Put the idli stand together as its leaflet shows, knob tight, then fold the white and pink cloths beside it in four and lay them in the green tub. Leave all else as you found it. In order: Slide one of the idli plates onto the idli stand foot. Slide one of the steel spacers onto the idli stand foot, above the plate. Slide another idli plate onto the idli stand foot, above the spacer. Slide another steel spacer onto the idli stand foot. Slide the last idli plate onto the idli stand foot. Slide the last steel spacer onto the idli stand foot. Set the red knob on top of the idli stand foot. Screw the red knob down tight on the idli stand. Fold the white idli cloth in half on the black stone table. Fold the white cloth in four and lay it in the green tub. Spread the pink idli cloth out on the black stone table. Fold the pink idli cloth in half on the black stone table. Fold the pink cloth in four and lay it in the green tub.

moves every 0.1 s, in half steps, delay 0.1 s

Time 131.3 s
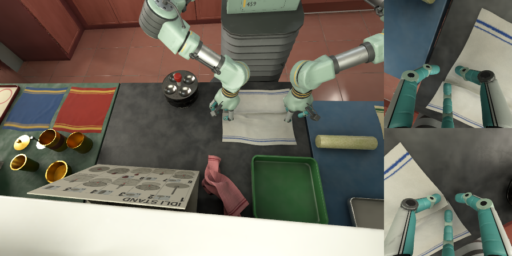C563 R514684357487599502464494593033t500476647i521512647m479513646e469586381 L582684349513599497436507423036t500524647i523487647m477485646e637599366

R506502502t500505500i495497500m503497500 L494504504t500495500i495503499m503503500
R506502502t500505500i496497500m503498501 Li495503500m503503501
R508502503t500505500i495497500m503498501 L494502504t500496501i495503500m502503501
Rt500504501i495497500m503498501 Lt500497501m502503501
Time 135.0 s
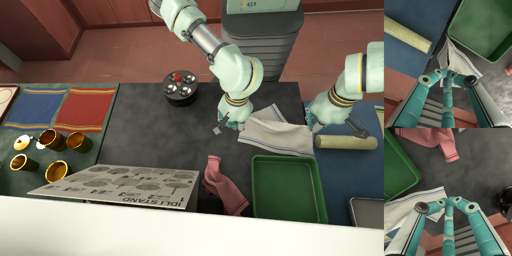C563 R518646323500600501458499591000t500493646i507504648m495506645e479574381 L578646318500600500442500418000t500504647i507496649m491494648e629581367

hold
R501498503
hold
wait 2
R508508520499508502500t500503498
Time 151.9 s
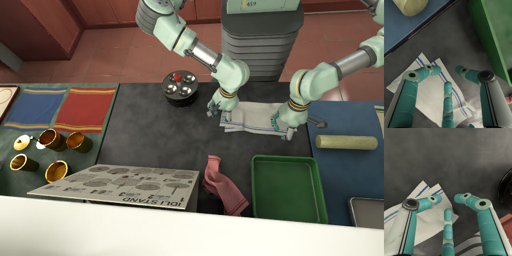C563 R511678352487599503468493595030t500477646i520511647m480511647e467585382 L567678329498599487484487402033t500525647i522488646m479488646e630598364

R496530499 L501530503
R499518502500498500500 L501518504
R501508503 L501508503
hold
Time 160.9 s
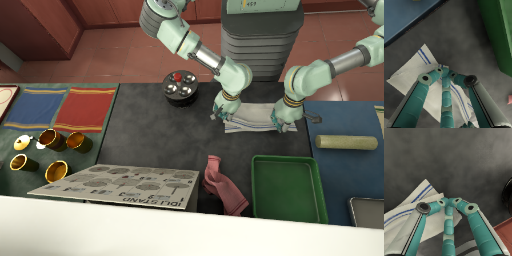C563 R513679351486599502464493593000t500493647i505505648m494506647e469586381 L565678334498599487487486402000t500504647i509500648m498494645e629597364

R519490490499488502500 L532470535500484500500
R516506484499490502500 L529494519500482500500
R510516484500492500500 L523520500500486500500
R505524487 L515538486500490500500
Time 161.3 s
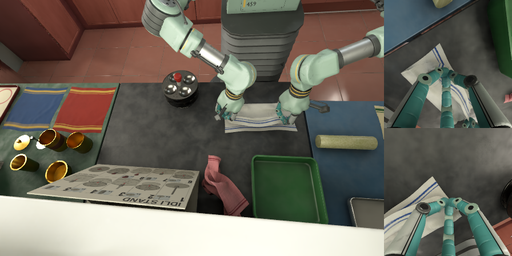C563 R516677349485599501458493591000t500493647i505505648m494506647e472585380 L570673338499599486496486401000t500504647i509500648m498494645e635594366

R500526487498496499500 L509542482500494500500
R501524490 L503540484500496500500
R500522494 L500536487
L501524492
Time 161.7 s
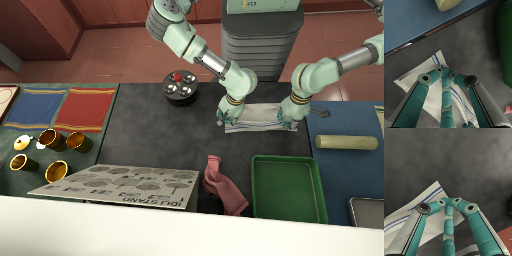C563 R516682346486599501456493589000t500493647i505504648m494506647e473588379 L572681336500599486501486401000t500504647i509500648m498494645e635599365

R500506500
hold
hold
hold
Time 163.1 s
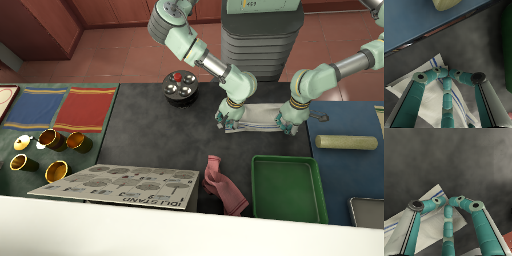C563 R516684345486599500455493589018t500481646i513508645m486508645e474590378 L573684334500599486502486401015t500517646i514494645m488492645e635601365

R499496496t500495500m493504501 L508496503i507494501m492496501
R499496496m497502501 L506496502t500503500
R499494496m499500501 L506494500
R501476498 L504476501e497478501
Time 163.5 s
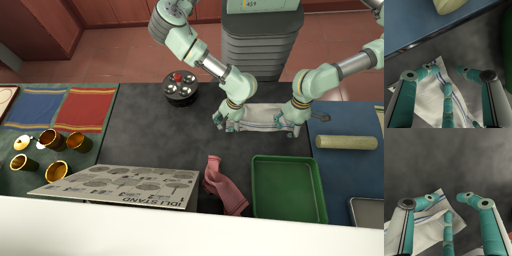C563 R516684344486599500455493589040t500472646i524514647m476514646e474590378 L574684334500599486502486401039t500528647i524486646m476486646e636601365

R500454500 L503452503e503468503
R499436502500500500500 L501434503e499456504
R499432502 L499432504e501460504
R501452503 L499452502e499476502
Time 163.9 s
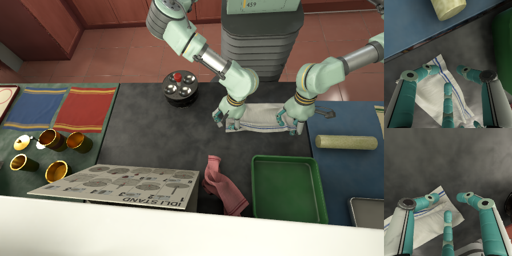C563 R516677343486599500455493589040t500472646i524514647m475514647e474586379 L575676334500599486502486401040t500528647i524486647m476486646e637596366

R499474502 Le496488501
hold
R499498502
hold
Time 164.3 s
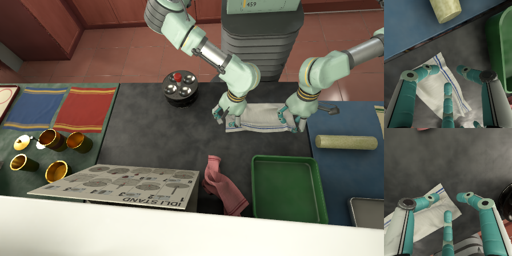C563 R516672343486599501455493589040t500472646i524514647m475514647e474582380 L575672334500599486502486401040t500528647i524486647m476486646e637592367

hold
hold
R514498514493502495500t500494501i505503500m495503500 L484498503509520503500t500506500i505497500m495497500
R531498526486506491500 L467498503520540509500
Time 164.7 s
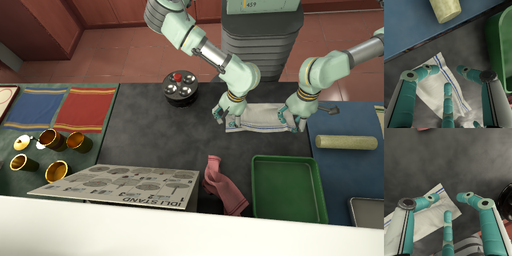C563 R516672343486599500455493589040t500472646i524514647m475514647e474582380 L574672334500599486502486401040t500528647i524486647m476486646e637592367

R554498545476510485500t500495500 L450498504531558513500
R569498558466514482500 L446498504535564515500
R582498569461518478500 L444498503535564515500
R587498573460518475500 L444498503535566515500
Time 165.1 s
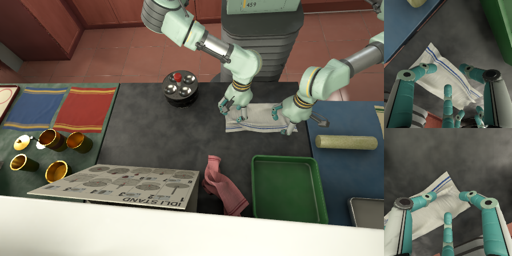C563 R525672350493599486461510591051t500466647i529517647m471517647e471582381 L566672335492600506471503404051t500534647i529483647m471483646e632595365

R590500574460520475500 L444498503535566516500
R590500570460518475500 L444500508535564516500
R589502555460518475500 L448500516531558515500
R585502534464516477500e580526471 L451502525526548511500
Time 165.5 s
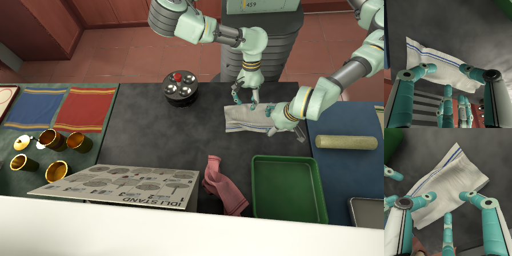C563 R541672361504593464474536589052t500466647i529517647m470517647e476584379 L557673336490595530437517424051t500534647i529483647m471483646e618599363

R569504507476512483500 L458502534516532508500
R547502487 L467504539
R523502483 L480502533
R510500489498500499500
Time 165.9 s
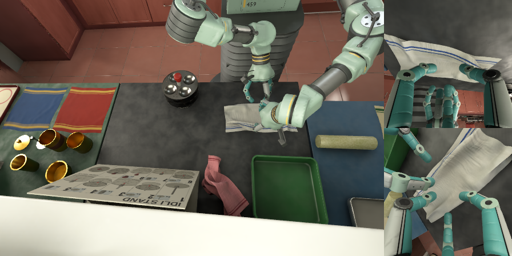C563 R552673362509587451483549585052t500466647i529517647m470517647e488587375 L550673341492591540424521438051t500534647i529483647m471483646e607602362

hold
hold
hold
R499512502 L501512503
R499526502 L500528500498502499500
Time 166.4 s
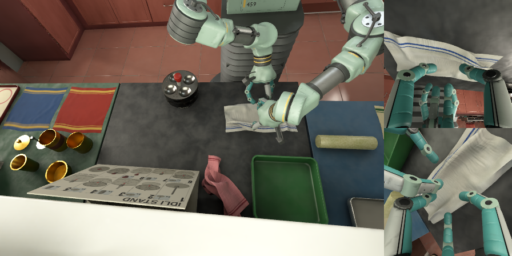C563 R552673361509587451483550585052t500466647i529517647m470517647e488588375 L549673343492591540424520438051t500534647i529483647m471483646e607602362

R499538502 L500540500
R499538502 L500540500
R499534502 L501536503
R499528502500502500500 L501530503
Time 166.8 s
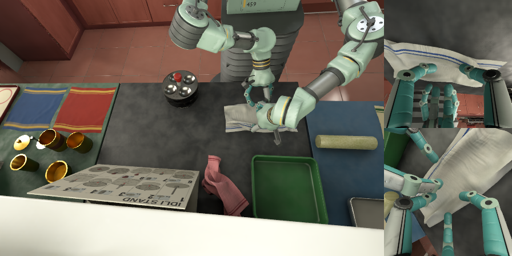C563 R552679361509587451483550585052t500466647i529517647m470517647e489592374 L549679342493591540423520439051t500534647i529483647m471483646e606606362

R499518502 L501518504
hold
Rm500501500
Li501500500
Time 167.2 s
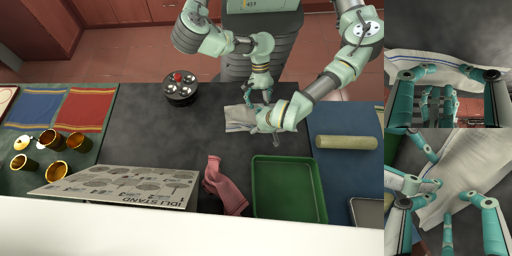C563 R552682361509587451484550585051t500466647i529516647m471516647e489596374 L549683342492592539423520439051t500533646i529483647m471483646e606608362

Rm500502500
Rt500504500i496499500m504500500 Lt500497500i497502500m503502500
R499502502t500505500i495499500m504499500 L501502503t500496500i496503500m504502500
R499502504t500505500i495499500m504499500 L502502501t500496500m504502500
R500502506t500505500i496499500m504499500 L503502499t500496500i496503500m504502500
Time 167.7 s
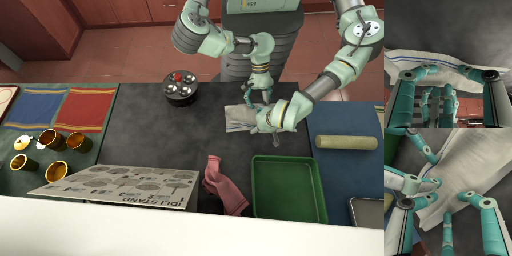C563 R552683361509587451484550585043t500470647i526514646m474514646e489596374 L549683342492592539423520439044t500530646i526485646m474485646e606608362

R500502506t500505500i496499500m504499501 L503502499t500497500i497503500m504502500
R500502506t500505500i496499500 L503502499t500497501i497502500m504503500
R500502506t500505500i496499501m504499501 L503502499t500497501i497502500m504503500
R499502508t500505500i496499500m504499500 L503502499t500497501i497502501m504503500
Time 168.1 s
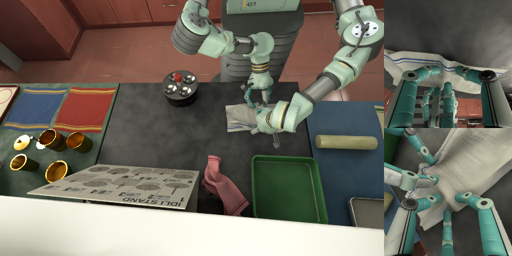C563 R552683362509587451484550585033t500476647i521511646m478511646e490596374 L549683341492592539423520439034t500525646i522487646m478487647e605609362

R499502508t500505500i496499500m505499500 L503504499t500496500i497502500m504502500
R499502508t500505500i496499500m504499500 L503504499t500496500i496503500m504502500
R498502506t500505500i496499501m504499501 L503504499t500496500i496503500m504502500
R498502506t500505500i496499501m504500501 L503504499t500497501m504502500
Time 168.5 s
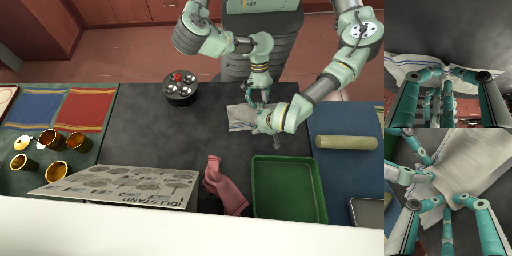C563 R552684363509587451484550585021t500482647i517508646m483508646e490597374 L549684341492592539423520439023t500518646i517489646m483490647e605609362

R498504506t500505500i496499500m504499500 L503504497t500497501i497503500m504502500
R499504508t500505500i495499500m505499500 Lt500497501i497503500m504502500
Rt500505500i495499500 L503504497t500497501i497503501m504503500
R500502506t500506500m504500501 Lt500497501i497503501m505503500
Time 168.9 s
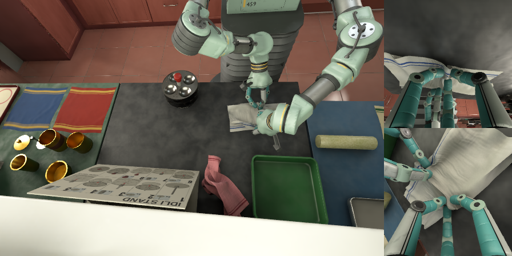C563 R552684363509587451484550585010t500488647i513505646m488505646e490597373 L549684340492592540423520439013t500512646i512491646m487492647e604609363

Rt500506499i495500500m504499500 Lt500497501i497504500m505503500
Rt500507499i494499500m505499500 Lt500496501i497505500m505503500
Rt500503499m506499500 Lt500496501i496506500m507504499
Rt500502498i493499499 Lt500495500i496506499m504502498
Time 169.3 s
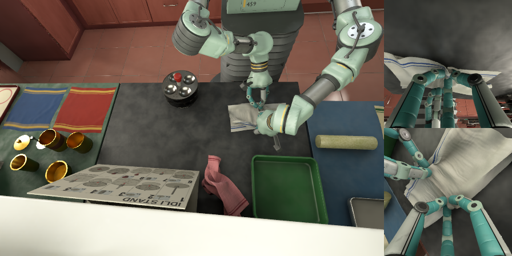C563 R552684364509586451484550585006t500490649i511503648m490504647e490597373 L550684340492591540423520439006t500508647i509491648m489494649e603609363

Rt500506497i495500498m503500498 Lt500494500i499504499
Rt500514493i485495492m513495492 Lt500494497i493507495m511506494
Rt500522489i476490484m522490485 Lt500487492i483514488m521513487
Rt500526485i471486478m527487480 Lt500480486i474520479m530518478
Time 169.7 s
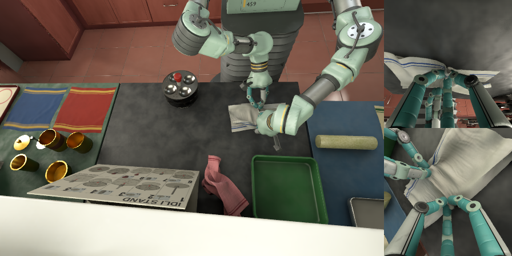C563 R552684364509586451484550585001t500491648i510503647m493502645e490597373 L549684340492591540423520439004t500505648i508491648m489493649e603609363

Rm524489482 Lt500478485i472521477m532519476
Rm523489482
hold
R500500506 L502500501
R500482506504500499500e497480503 L504482501
R500464506506500500500e492466506 L504462501498500499500
R498448506506500500500 L504446499496500499500
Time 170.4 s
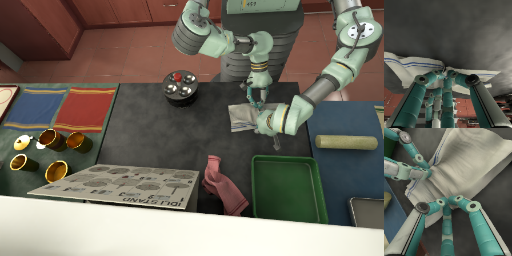C563 R552683364509587451484550585000t500492648i510503647m495501645e490597374 L550683340493591540423520439003t500506647i507492648m490494648e603609363

R500444506506498502500 L503442499i473520477
R500458506 L502458501
hold
hold
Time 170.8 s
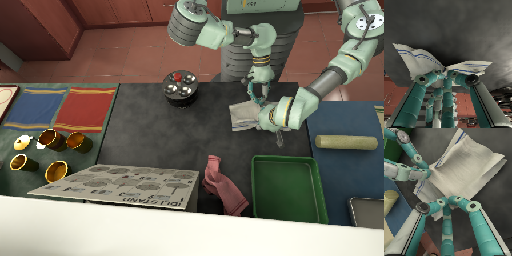C563 R552675364509588453483548586000t500492648i510503647m495501645e488589375 L550676340493592539423520439003t500506647i507492648m490494648e605603362

hold
R499478504504496499500 L505472498496494501500
R495458502506490500500 L510448497492486499500
R494436492508480501500 L519424488489474500500
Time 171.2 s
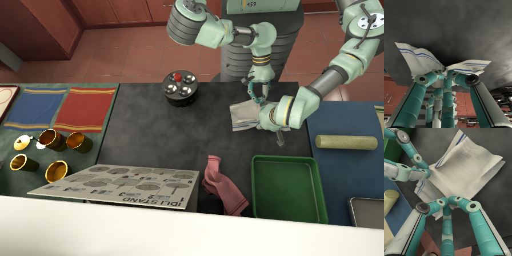C563 R551674363509589454482546587000t500492648i510503647m495501645e488588375 L550674340493592538424520438003t500506647i507492648m490494648e606603362

R494428481508470503500 L528416480490464499500
R496426463509460503500 L540416465492454499500
R497428448509454503500 L548420453494448498500
R499432436509450503500 L553426446496444499500
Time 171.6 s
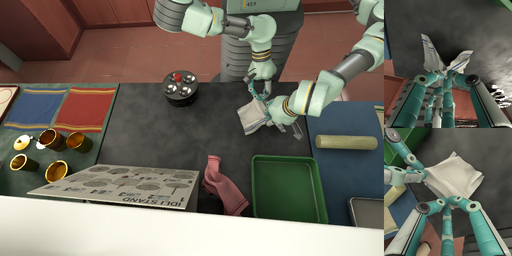C563 R551663359515591461466542584000t500492648i510504647m495501645e480580379 L554661336486594531439517422003t500506647i507492648m490494648e614595363

R500436432508448503500 L553432446496442499500
R499442436508448503500 L548444453496444499500
R497450442506448502500 L542458460498444499500
R493462447506448502500 L537470468500444500500
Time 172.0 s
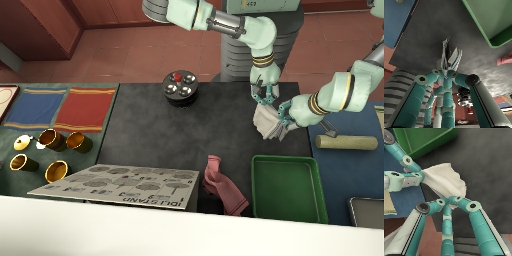C563 R551653348523593470442538572000t500492648i510504648m495501645e474575383 L562651327478594524467516407003t500506647i507492647m490494648e623589364

R493472449506448502500 L535476472501442498500
R491480448506448502500 L533480478501440498500
R491482446504446501500 L532482482501440498500
R491486442504446501500 L531484483501438498500
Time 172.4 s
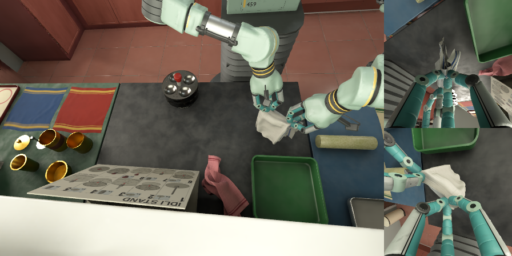C563 R550649338529594481423535553000t500492648i510504647m495501645e472576383 L567648322472594516500517401002t500506647i507492647m490494648e630588366

R493486440504446501500 L530486487501440498500
R494488439503448503500 L527486488501440498500
R497488437503448503500 L525488490500440500500
R499488442503452503500 L521486488500440500500
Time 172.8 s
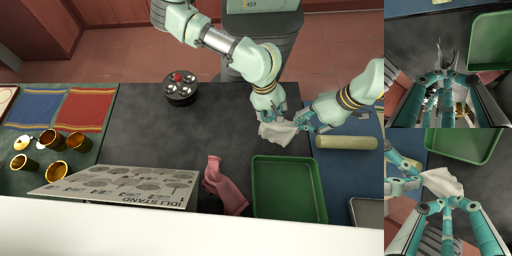C563 R550647328532594493410533528000t500492648i510504647m495501645e477581380 L571646320468595507533518407002t500506647i506492647m490494648e638587368

R503488450504458501500 L519488490502444501500
R502490469502472501500 L513488494503460499500
hold
R494496498 L504494501
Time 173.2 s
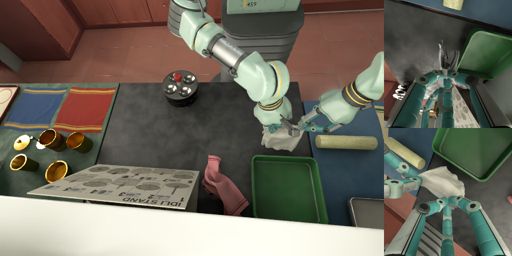C563 R551646320532595502406532507000t500492648i510504647m495501645e488584376 L574645318467594498558519421002t500506647i506492647m490494648e642587369

hold
hold
hold
hold
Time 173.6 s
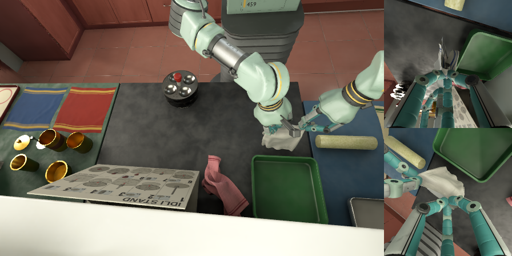C563 R551646320532595502405532506000t500492648i510504648m495501645e489584376 L574645318468595498559519422002t500506647i506492647m490494648e642586369

hold
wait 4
R483502494494510511500 L492504493501484503500
R473508486488522521500 L478512484502470505500
R467510478484532528500 L471518475502460505500
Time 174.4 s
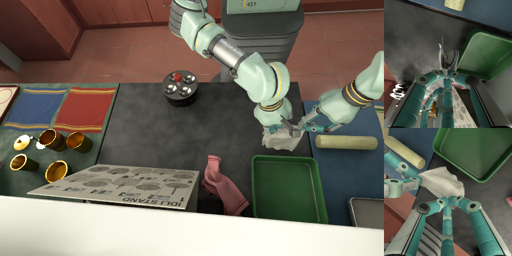C563 R550646320531595502405531507000t500492648i510504648m495501645e489584376 L573645317467594498560519423002t500506647i506492647m490494648e642586369

R469512472481534529500 L471518467500460506500
R474514459475526523500 L479520452485472505500
R479518446467516516500 L485522435470484506500
R485520429459508509500 L493524423460494505500
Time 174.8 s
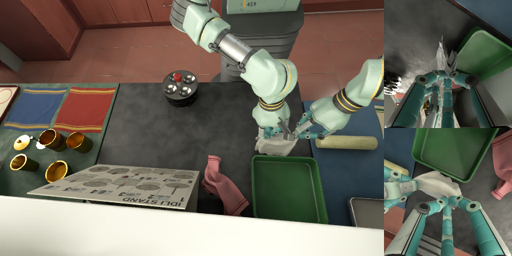C563 R546649315516598488404518521000t500492648i510504648m495501645e492581376 L568649312465593490575521437002t500506647i506492647m490493648e639590368

R490526420456504506500 L499530417456498504500
R494534415456502506500 L504534417456498504500
R498542416458500506500 L507542420459498502500
R497548423462500506500 L509548427465498503500
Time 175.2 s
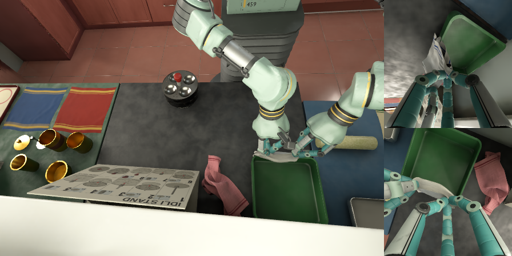C563 R544653301511593465404519520000t500492648i510504648m495501645e493584375 L567654298463587468576509435002t500506647i506492647m490493648e638596366

R499552430465500503500 L511552434470500502500
R499556436470500502500 L511554438471500503500
R498558440471502503500 L510556442474500501500
R497558444476502502500 L508556446476498502500
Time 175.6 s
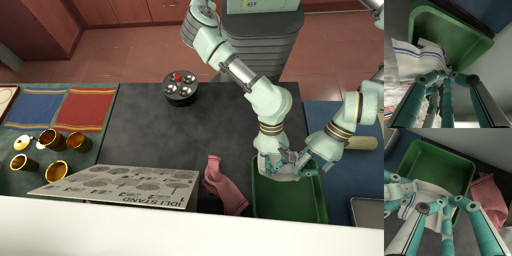C563 R545662288510584447403521515000t500493648i510504648m495501645e497593373 L567663285461579453575498434002t500506647i506492647m490493648e637605366

R496556446478502503500 L508554448478498501500
R497552448480500502500 L509550450480498502500
R496548450480500502500 L508546452483498500500
R495540454482502502500 L508540454485498501500
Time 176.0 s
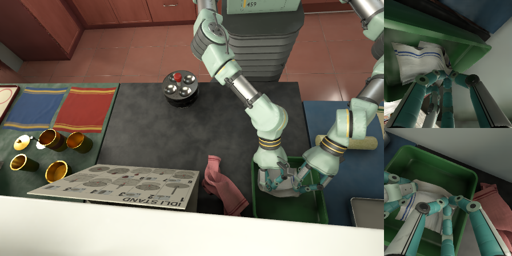C563 R546672278509577437403521513000t500493648i510504648m495501645e504605372 L568672275460572444575491435002t500506647i506492647m490493648e632615365

R495534460487502502500 L506534460487498500500
R492520474491502501500 L506520472
L506508489
hold
